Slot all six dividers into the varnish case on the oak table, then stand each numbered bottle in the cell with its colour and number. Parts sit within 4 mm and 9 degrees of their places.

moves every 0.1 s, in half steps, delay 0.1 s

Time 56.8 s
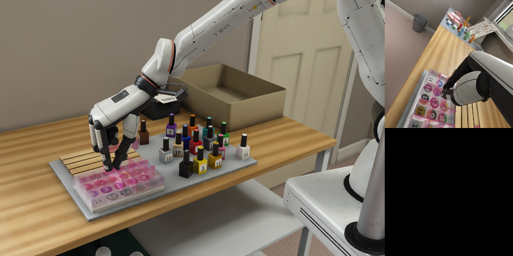C525 R453625464490599495411489455000t523558677i525576679m509564589r485561579l469560572e568508460

R502514500
R504516501
R502516500
R502512500
R502508500
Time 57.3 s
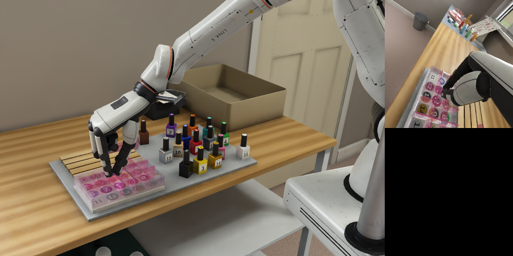C525 R453630464491600496411490455000t523558677i525576679m509564589r485561579l469560572e566509460

R502504500
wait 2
R502500498t502513495i501484494
Rt501504498i500494498
Rt500499500i500501500
Rt501499500i501501500
R502498500t501498500i501502500
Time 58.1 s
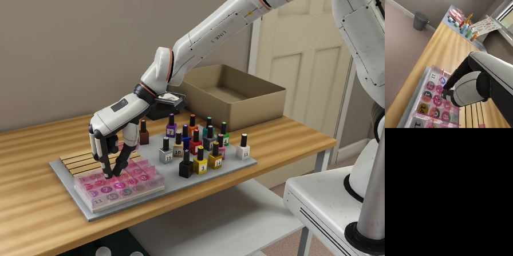C525 R453631464491599496411490455000t522557677i524577679m509564589r485561579l469560572e565509461

R502494500t500498500i500502500
R502480500t500495500i499506499m500499503r500499502l500499502
R502466500500502502500l501497506
R501452508500510502500t499497500i498503499m500499507r500497508l501498505
R501450518500518500500i499500500m500498511r500498505l501498507
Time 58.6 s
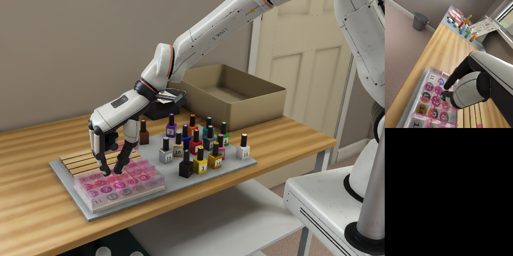C525 R453627464490599496411489456000t522552677i524582678m509564591r485560581l468559574e567508460

R501458529500526500500t499500500i499499500r501496506l500500504
R500468535500534500500m500501505r501497505
R500478536500536500500m500500503l501500502
R500486536500536498500m500500503r500500503l501500502
R501492539502536498500
